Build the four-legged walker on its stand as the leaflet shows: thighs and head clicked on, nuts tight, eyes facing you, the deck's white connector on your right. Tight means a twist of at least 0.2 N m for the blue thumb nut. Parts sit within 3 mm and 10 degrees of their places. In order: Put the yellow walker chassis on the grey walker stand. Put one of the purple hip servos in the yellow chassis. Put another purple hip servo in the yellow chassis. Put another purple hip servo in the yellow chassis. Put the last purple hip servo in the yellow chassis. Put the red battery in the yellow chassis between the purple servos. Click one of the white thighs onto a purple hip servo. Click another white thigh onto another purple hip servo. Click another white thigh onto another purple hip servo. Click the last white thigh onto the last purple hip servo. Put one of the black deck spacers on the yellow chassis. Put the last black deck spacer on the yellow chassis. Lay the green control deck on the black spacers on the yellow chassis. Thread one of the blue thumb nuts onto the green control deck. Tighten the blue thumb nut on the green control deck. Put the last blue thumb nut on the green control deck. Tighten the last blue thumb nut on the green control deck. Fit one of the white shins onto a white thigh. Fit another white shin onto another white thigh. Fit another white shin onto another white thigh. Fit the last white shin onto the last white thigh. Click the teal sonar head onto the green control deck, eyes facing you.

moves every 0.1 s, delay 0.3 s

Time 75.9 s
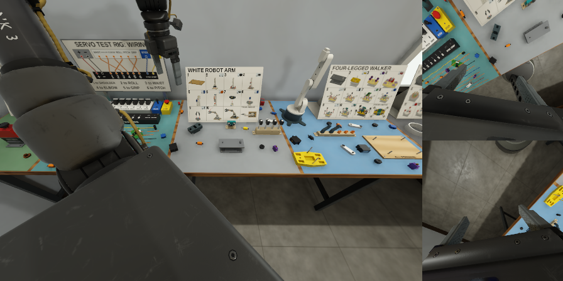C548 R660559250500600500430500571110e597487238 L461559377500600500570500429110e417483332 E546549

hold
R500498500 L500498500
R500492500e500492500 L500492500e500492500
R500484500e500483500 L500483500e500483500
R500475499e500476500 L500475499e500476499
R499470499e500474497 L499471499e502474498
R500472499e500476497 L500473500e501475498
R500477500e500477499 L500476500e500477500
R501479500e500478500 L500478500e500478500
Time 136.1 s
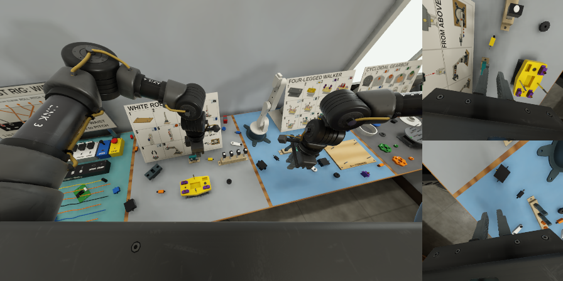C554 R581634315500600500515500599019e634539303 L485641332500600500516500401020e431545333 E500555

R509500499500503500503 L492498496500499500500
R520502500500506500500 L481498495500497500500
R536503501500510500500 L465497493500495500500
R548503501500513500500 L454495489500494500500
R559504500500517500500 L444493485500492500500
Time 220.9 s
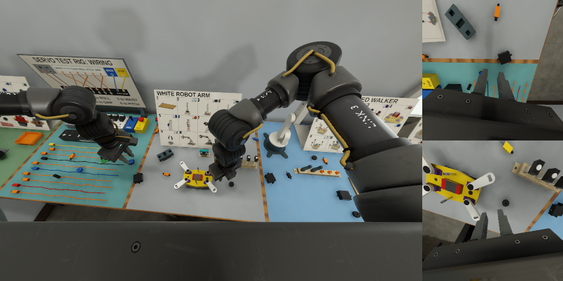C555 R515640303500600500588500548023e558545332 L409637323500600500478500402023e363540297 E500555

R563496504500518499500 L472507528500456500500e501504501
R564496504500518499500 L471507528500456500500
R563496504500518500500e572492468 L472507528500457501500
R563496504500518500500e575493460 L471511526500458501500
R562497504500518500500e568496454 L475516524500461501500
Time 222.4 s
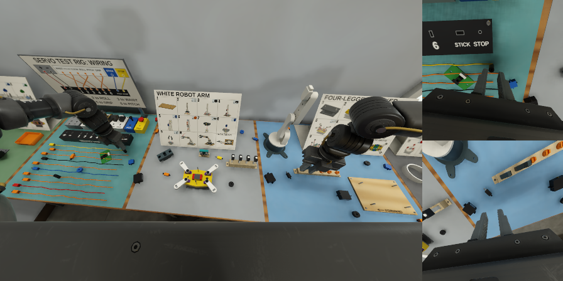C555 R597635309499600500595501468023e647542285 L381657349500600500594500466023e364554300 E500555

hold
hold
hold
L500507500
L499514501
L499519500
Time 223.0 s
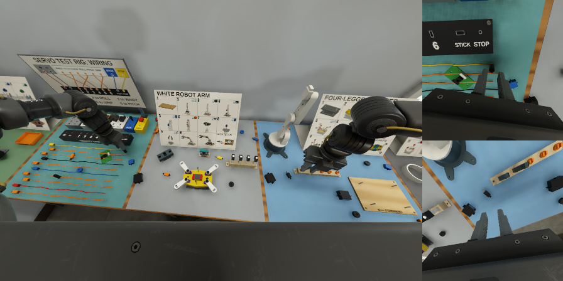C555 R598635309500600500595500468023e647542284 L381657349500600500594500466023e365554300 E500555

L499517501
L500511500
hold
hold
L500500499500500500477
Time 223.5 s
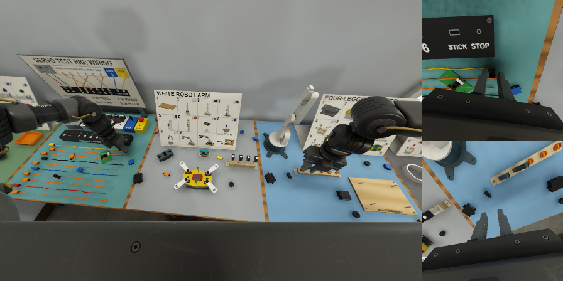C555 R598635309500600500595500468023e647542284 L381664349500600499594500466023e366558301 E500555

hold
hold
hold
hold
hold
L500490500
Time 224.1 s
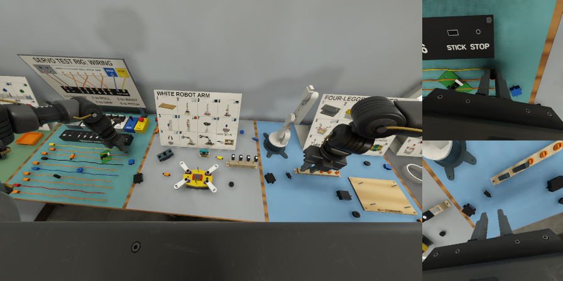C555 R598635309500600500595500468023e647542284 L381664349500600500594500466013e366559302 E500555

L500478500
L502461500500501500500
L507449497500503500500
L521446493500509500500
L537453487500516500500e499471498
L552469482499523500500
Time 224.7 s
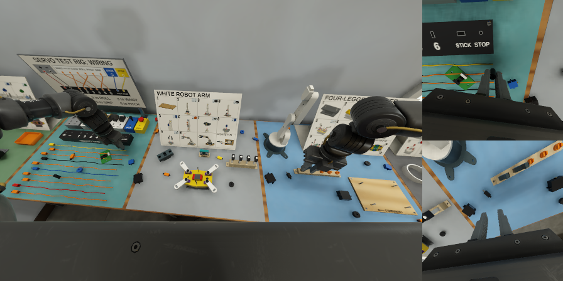C555 R598635309500600500595500468023e647542284 L382654349500600500594500466013e365554300 E500555

L562484480499527500500
L566496478499529500500
R500500500 L567499478499529499500e525498525
L567500477499529499500e532497529
L567500477500529499500e538498531
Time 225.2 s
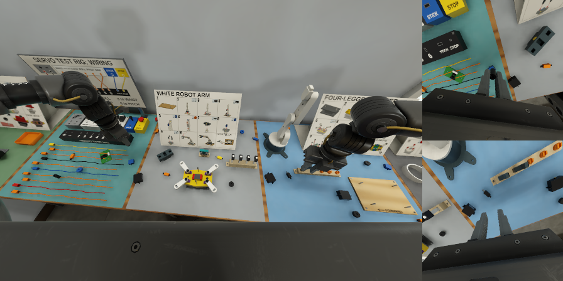C555 R598635309500600500595500468023e647542284 L403637342500600500578501437013e365543300 E500555

L566500477500529499500e542499531
L566500477500529499500e550499532
L566500477500529500500
L566500478500529500500
L565500478500528500500
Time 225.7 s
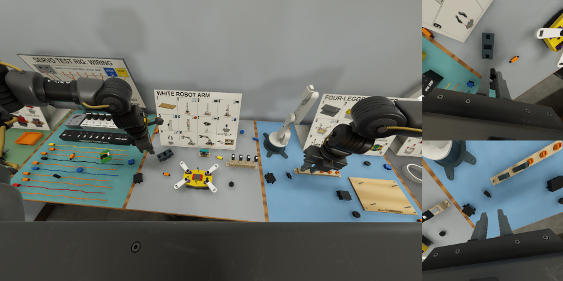C555 R598635309500600500595500468023e647541284 L436637331500600500539500408013e381542314 E500555

L566499478500528499500
L564499478500528499500
L557500480500526500500e564499511
L545500485500520500500
L531500490500513500500
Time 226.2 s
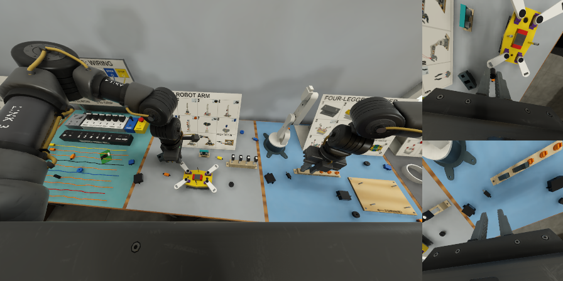C555 R598636309500600500595500468023e647542284 L468638320500600500491500400013e410543328 E500555

L516499494500507499500
hold
hold
hold
L500500500
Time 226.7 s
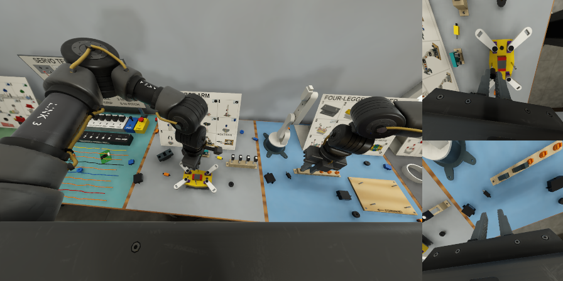C555 R598636309500600500595500468023e647542284 L485637314500600500465500406013e432543332 E500555

hold
hold
hold
L500502501500499500500
L500505503
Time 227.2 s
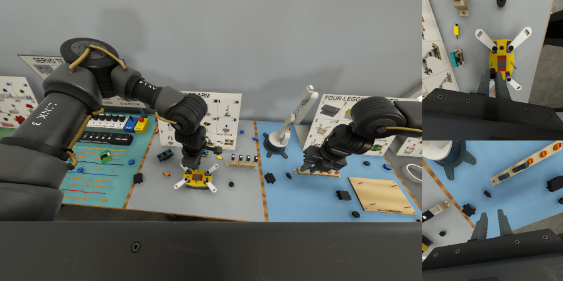C555 R598636309500600500595500468023e647542284 L485637314500600500465501406013e432543332 E500555

L500506502500499500500
L500505501500499500500
L500506500
L500508500
hold
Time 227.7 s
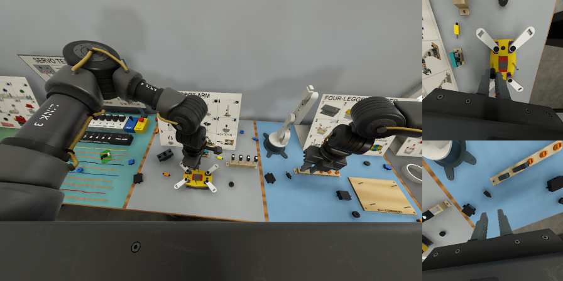C555 R598636309500600500595500468023e647542284 L485639315500600500466500406013e432544332 E500555

hold
L500500500
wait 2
L500507500
L500515500
L500520500
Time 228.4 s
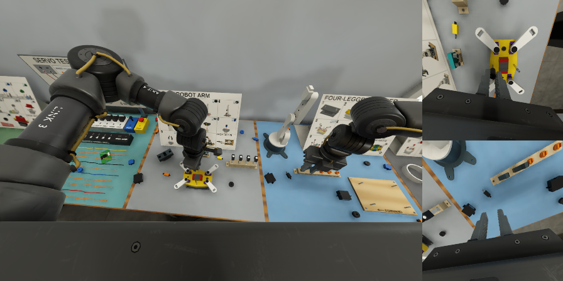C555 R598636309500600500595500468023e647542284 L485641315500600500467500406013e433547332 E500555

L500520500
L500515500
L500511500
L500505500
hold
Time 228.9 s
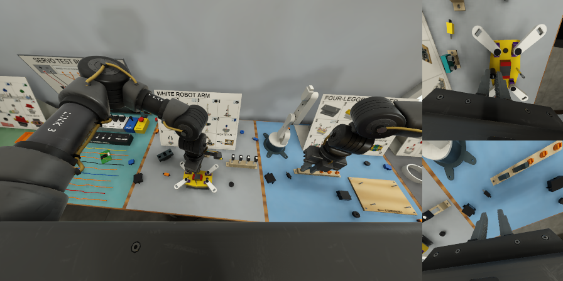C555 R598636309500600500595500468023e647542284 L485649315500600500467500406013e433552332 E500555

hold
L500501500500500500510
L500499500500500500508
L500492500
L500483500
L499478500
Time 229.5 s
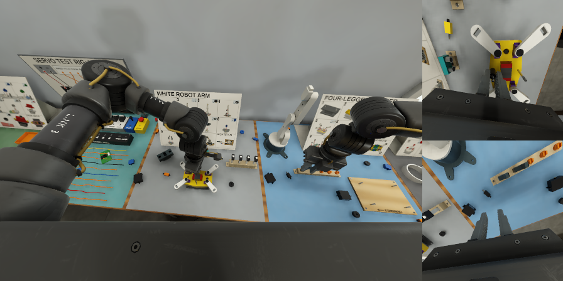C555 R598636309500600500595500468023e647542284 L485650315500600500467501406017e433554332 E500555

L499479500
L499487500
L500494500
hold
hold
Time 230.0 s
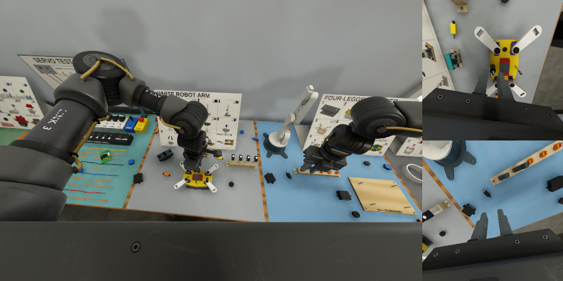C555 R598636309500600500595500468023e647542284 L485643315500600501467501406021e433549332 E500555

hold
L491500499500499500503
L480501499500498500500
L463501500500497500500
L450501500500496500500
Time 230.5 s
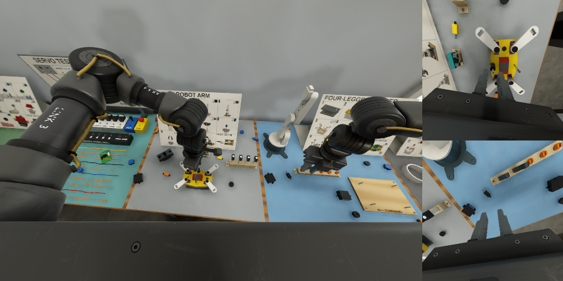C555 R598636309500600500595500468023e647542284 L485642315500600500467501406021e433548332 E500555

L440500499499495500500e440496489
L435501498499495500500e434497483
L435500498500495500500e432497478
L434501498500494500500e431498471
L434500499500494500500
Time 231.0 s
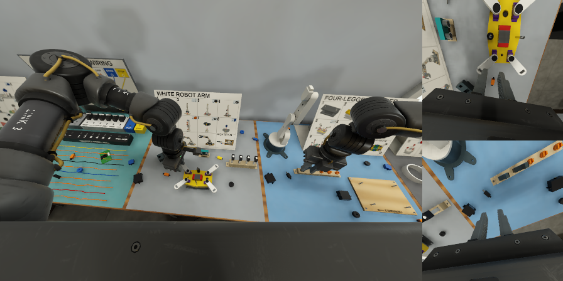C555 R598636309500600500595500468023e647542284 L463642315500600500473500404024e414548329 E500555

L433502498500494500500
L434500499500494500500
L434501499500494501500
L434501499500494501500e449499447
L434500499500495501500e454496445
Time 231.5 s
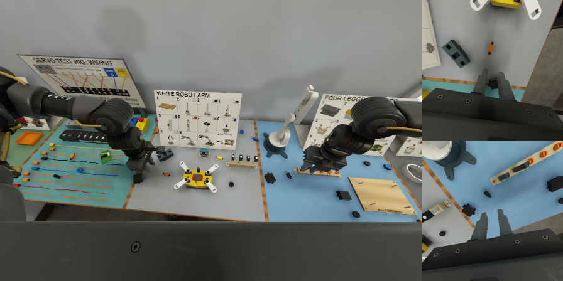C555 R598635309500600500595500468023e647542284 L431642314501600500482500402024e379546314 E500555

L434500498500495500500
L434500499500494500500
L434501498500494501500
L434501499500494501500
L434501499500494501500
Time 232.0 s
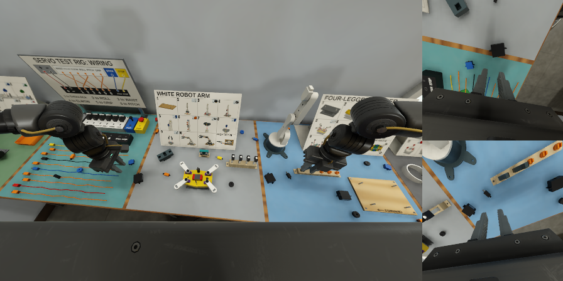C555 R598636309500600500595500468023e647542284 L398643313501600500492500400024e354546287 E500555

L434501499500494500500
L434500499500494501500
L434500499500495501500
L435501499500495501500
L433501499500494501500e498499491
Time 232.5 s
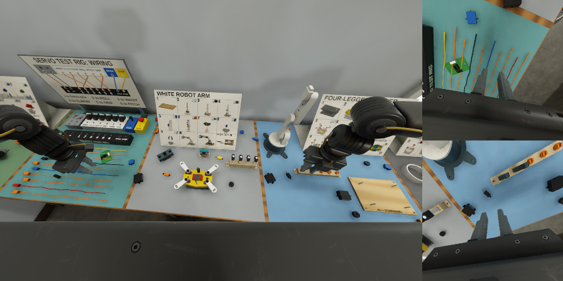C555 R598636309500600500595500468023e647542284 L366643313501600500502500400024e344549264 E500555

L434501500500494501500e500498500
L434502500501494501500e501498506
L440508500500495501500e504505516
L446515500500495501500
L461526501
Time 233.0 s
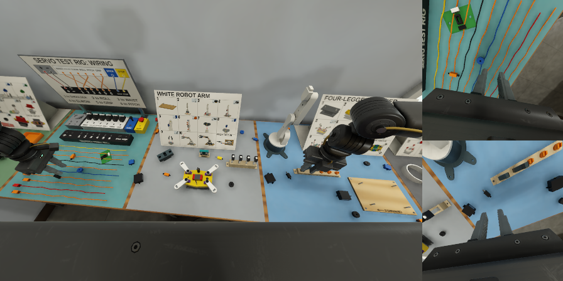C555 R598636309500600500595500468023e647542284 L333644312501600499512499401024e342549257 E500555

L476531501500498501500
L489530501
L496525501
L499515501
hold
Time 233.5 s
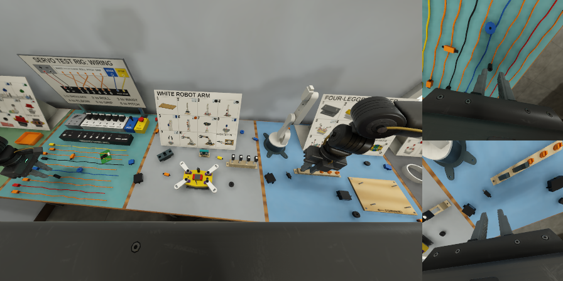C555 R598635309500600500595500468023e647542284 L313654311501600499518499402024e345554267 E500555

hold
L501500500
hold
hold
hold
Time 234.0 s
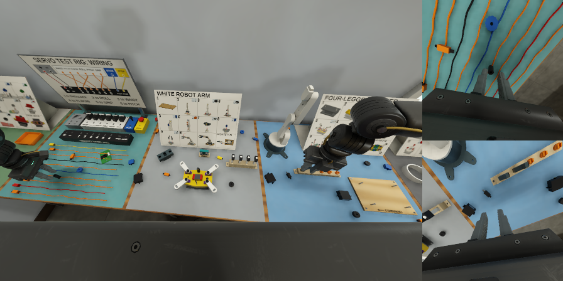C555 R598635309500600500595500468023e647542284 L312659311500600499518499402024e347557270 E500555

L499505502
L499510503
L499513503
L500513502
L500508500
hold
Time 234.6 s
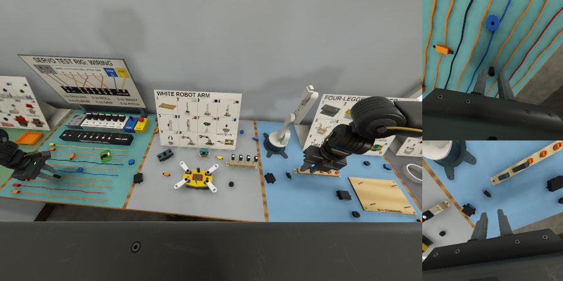C555 R598635309500600500595500468023e647542284 L312662312500600499518499402024e347559272 E500555

hold
L500500500501500500476
hold
L500500500500500500500
hold
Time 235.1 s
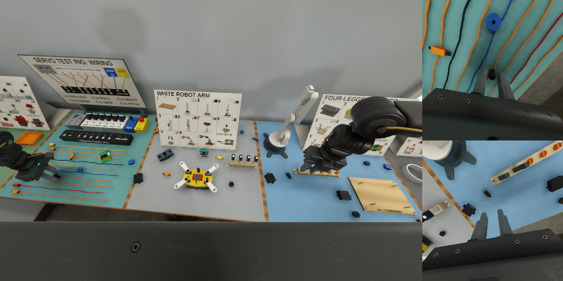C555 R598635309500600500595500468023e647542284 L312664312500600499518499402024e348561273 E500555

hold
hold
L500490500
L500479500
L502462500
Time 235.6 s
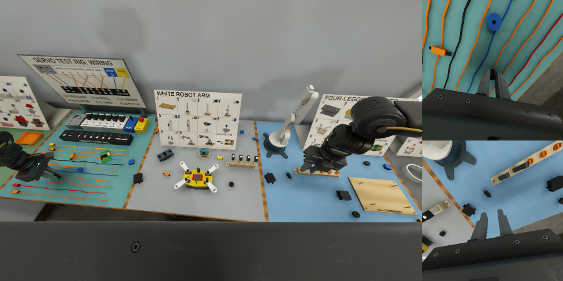C555 R598635309500600500595500468023e647542284 L312664312500600500518500402013e348561273 E500555

L506451499500502500500
L520447498500508500500
L536452497499514500500
L553468496499521499500
L562483495499524499500
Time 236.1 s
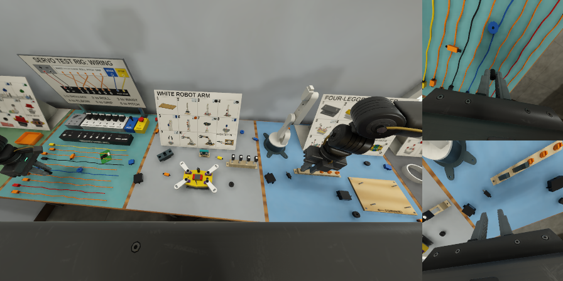C555 R598635309500600500595500468023e647542284 L313649312500600500516500401013e345554267 E500555

L567495494499526499500
L569499494500527499500
L570501495500527499500
Re500500499 L569501494500527499500e502496510
L569500494499527499500
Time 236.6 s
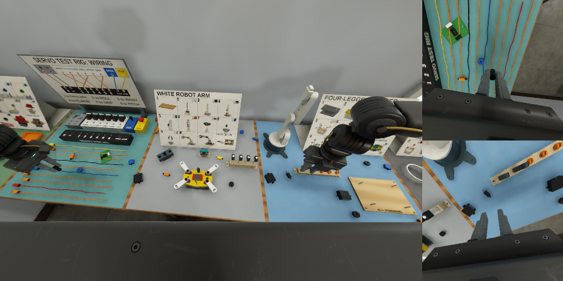C555 R598635309500600500595500468023e647542284 L340638310499600500479500402013e342549254 E500555

L569500494499527499500
L569501494499527499500
L570501495500527499500
L570501495500527499500e520493551
L570500494499527499500
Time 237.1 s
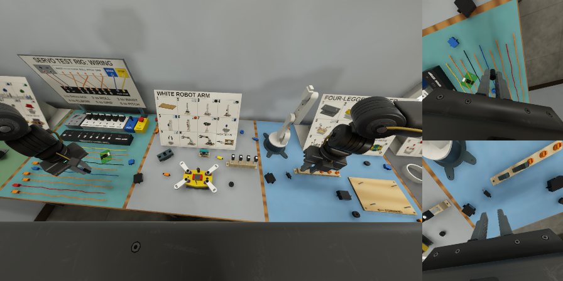C555 R598635309500600500595500468023e647542284 L373638308499600500438499421013e343548260 E500555

L569500494499527499500
L570500494499527499500
L569501494499526499500
L568500495500526499500e560499566
L568500494500526499500e570495563
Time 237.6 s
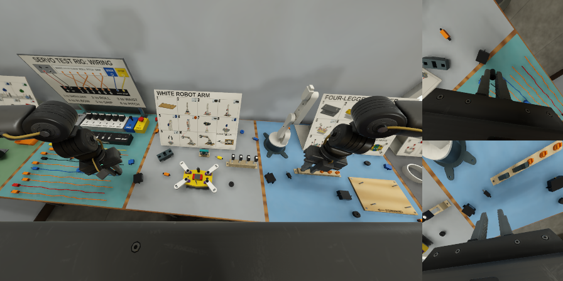C555 R598635309500600500595500468023e647542284 L407637306499600500410499457013e353544285 E500555

L568500495500527500500e580490559
L568500494499527500500e586492550
L568499495500526500500e586496539
L568499495500526499500e581498529
L566500494500526499500
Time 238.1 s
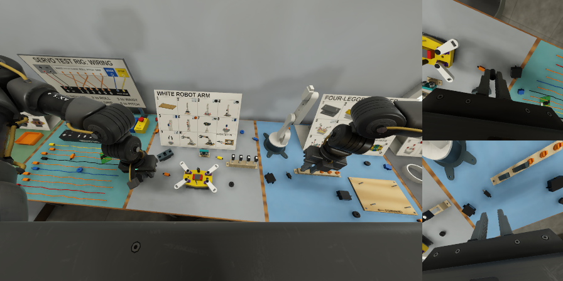C555 R598635309500600500595500468023e647542284 L440638303499600500400499501013e385543317 E500555

L564500495500525499500
L558501495500523500500
L546500496500518500500
L532500497500513499500
L516500499500507499500
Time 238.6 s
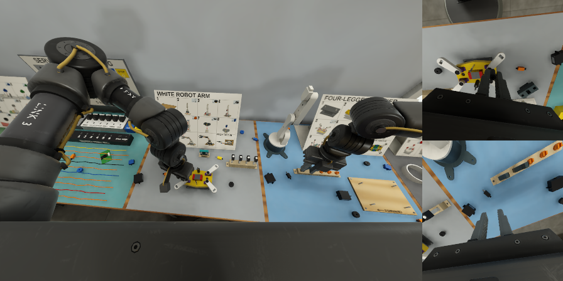C555 R598636309500600500595500468023e647542284 L473638301500600500410499543013e425543331 E500555

hold
hold
hold
hold
hold
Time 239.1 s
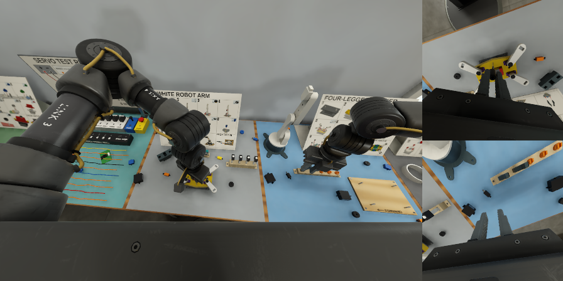C555 R598636309500600500595500468023e647542284 L484638300500600500418500557013e440544332 E500555

L500499500
hold
hold
hold
Re501504498 L499502499
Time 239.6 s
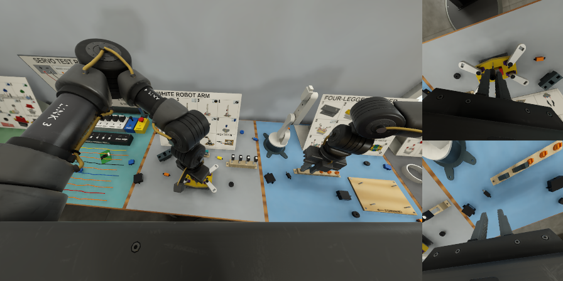C555 R598636309500600500595500468023e647542284 L484638300500600500418500557013e439544331 E500555

L498505498
L498506498
L499504499
L500506500
L500507500
hold
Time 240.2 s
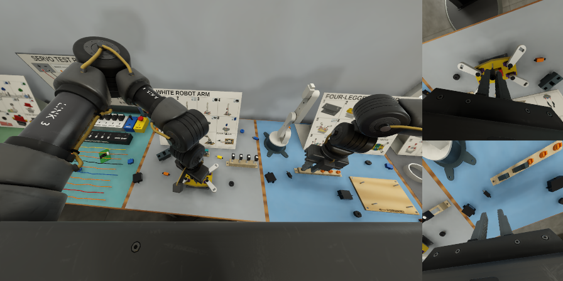C555 R598634309500600500595500468023e647541284 L484637300500600500418500557013e439543331 E500555

hold
hold
L500507500
L500515500
L500521500
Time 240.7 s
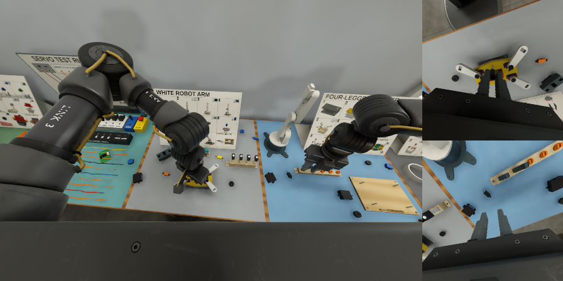C555 R598634309500600500595500468023e647541284 L484640300500600500418500557013e439545332 E500555

L500520500
L499516500
L500511500
L500506500
hold
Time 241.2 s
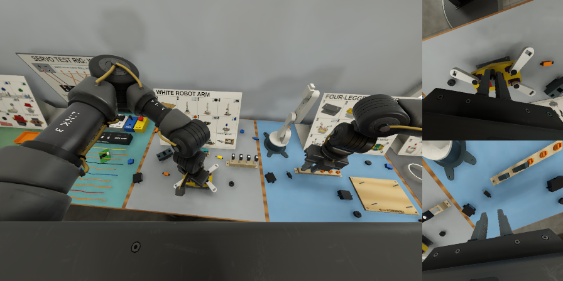C555 R598634309500600500595500468023e647541284 L484648300500600500418500557013e439552331 E500555

hold
L500501500500499500510
L500501500500499500508
hold
hold
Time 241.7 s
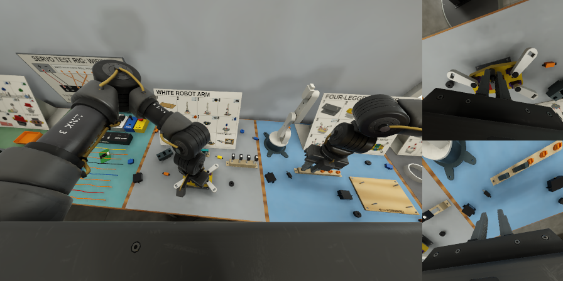C555 R598634309500600500595500468023e647541284 L484650300500600500418500557013e439555332 E500555

L499494499
L500486499
L500479500
L500477501
L500481500
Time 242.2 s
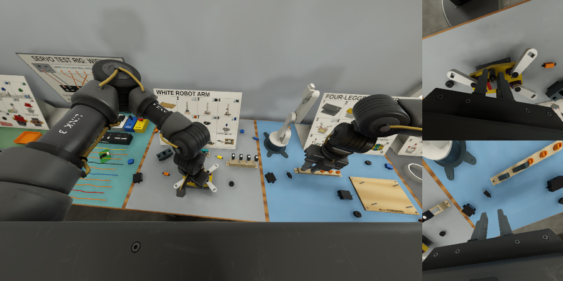C555 R598634309500600500595500468023e647541284 L483648300500600500417500556021e439554331 E500555

L500489500
L500497500
hold
hold
L491500503500495500503
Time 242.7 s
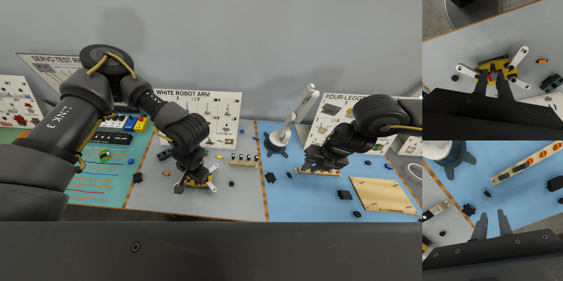C555 R598634309500600500595500468023e647541284 L484640300500600500417500556021e439546332 E500555

L480500506500488500500
L464500512500479500500e458496499
L453501516500471500500e444496496
R499499500 L443501519500465500500e429495491
L438502520500462500500
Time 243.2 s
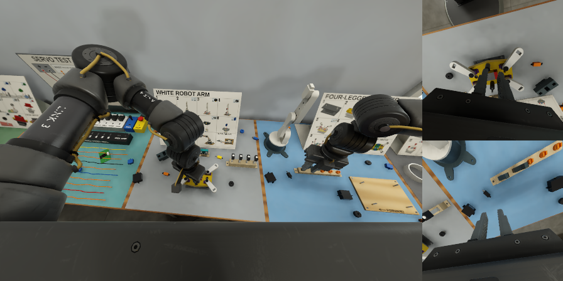C555 R598634309500600500595500468023e647541284 L479640302500600500412500547024e435546332 E500555

L437501520500461500500
L436501521500461500500
L437500521500461500500
L437501521500461501500
L437501521500461501500e444497460
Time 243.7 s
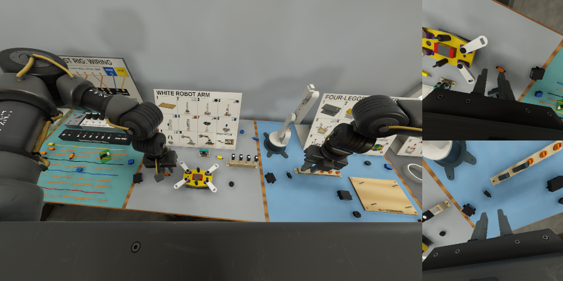C555 R598634309500600500595500468023e647541284 L451642311500600500401500488024e402546326 E500555

L437501521500461500500e452497459
L437501521500461500500
L437501520500461501500
L437501521500460501500
L437501522500460501500
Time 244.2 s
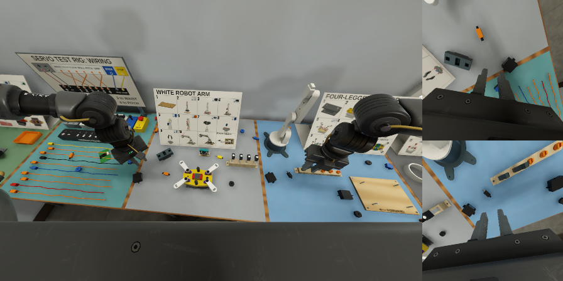C555 R598634309500600500595500468023e647541284 L419641321500600499430500429024e371544306 E500555

L437501522500461500500e481501474
L437501521500462501500e487500481
L438501521501462501500e491501486
L439503520500462501500
L443510519500464501500
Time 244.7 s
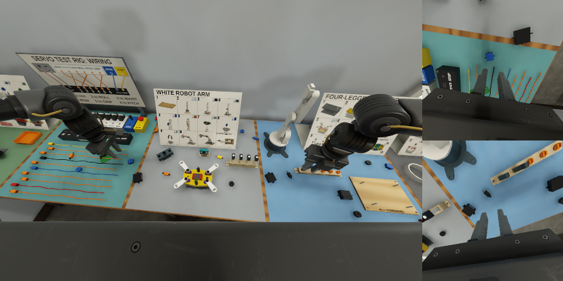C555 R598634309500600500595500468023e648541284 L388642332501600499490499401024e356545290 E500555

L451519516500470501500
L465528512501479501500
L479533508501487501500
L491531504500493501500
L498526502
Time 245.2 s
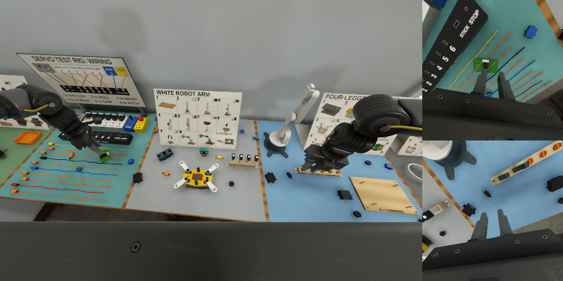C555 R598634309500600500595500468023e648541284 L361647340501600499547499412024e354548287 E500555

L500515501
L501506500
hold
hold
hold
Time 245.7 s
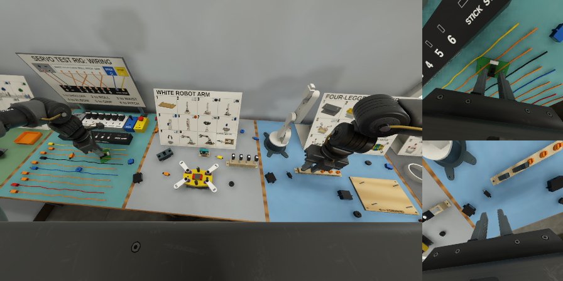C555 R598634309500600500595500468023e647541284 L356659342500600499555499417024e357556291 E500555

L500500500
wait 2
L500507500
L499514500
L499519500
L499517500
